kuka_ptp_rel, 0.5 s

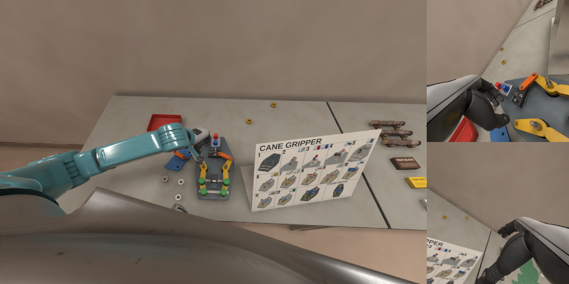R joints 93 70 -44 112 82 -103 36, 426 -363 1298, 0 0 -100, 100 0 0, 96, tips 15 -12 123, 21 106 124, 4 106 125. L joints 26 40 -54 120 14 -72 48, 409 147 882, 0 0 -100, -97 24 0, 28, tips 15 -26 124, 24 -68 125, 7 -68 126. Torso joints 384. Base. Head 15 57. Camera 111 18 1427, 52 14 -84, 26 -97 0

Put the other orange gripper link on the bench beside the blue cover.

R: PTP_REL {A1 0.19, A2 -0.13, A3 0.03, A4 -0.08, A5 0.02, A6 -0.20, A7 0.01}
L: PTP_REL {A1 3.77, A2 -15.61, A3 -4.77, A4 -8.72, A5 -7.58, A6 -7.02, A7 3.14}
L: GRIP(27.3)
SET_torso({t1 -0.9})
